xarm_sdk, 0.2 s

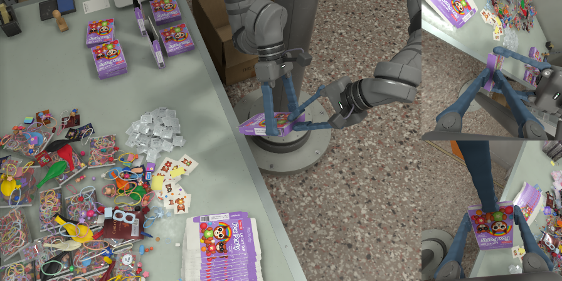R 558 -113 205, 61 16 -78, 68 -61 41, 101. L 574 -85 227, -18 -64 -74, -72 -43 54, 10. Camera 1079 -239 1013, -51 -6 -86, 2 100 -8
right.set_servo_cartesian([558.4, -113.4, 205.0, 152.4, -28.5, 62.4])
right.set_gripper_position(693)
left.set_servo_cartesian([574.0, -85.3, 226.5, 144.0, -23.0, -43.6])
left.set_gripper_position(69)

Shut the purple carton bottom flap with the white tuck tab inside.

right.set_servo_cartesian([558.4, -113.4, 205.1, 152.5, -28.5, 62.3])
right.set_gripper_position(603)
left.set_servo_cartesian([571.6, -86.8, 228.5, 143.9, -23.0, -43.6])
